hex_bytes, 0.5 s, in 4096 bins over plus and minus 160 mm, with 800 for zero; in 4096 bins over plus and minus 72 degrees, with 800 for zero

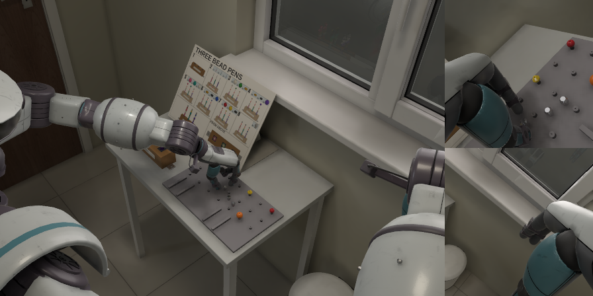R 346 648 507, -1 100 -1, 64 1 77, 119, tips 21 -14 152, 30 130 154, 6 130 155. L 9 1065 1011, 4 100 2, -93 4 -36, 10, tips 22 -37 153, 23 -79 155, 9 -55 93. Base. Camera 1823, 0 67 74, 100 0 0

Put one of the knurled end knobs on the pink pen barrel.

8008008008008008000008008008008008008008008008007FE7FB844800800800F367F17CE80080483E801800800800800800800
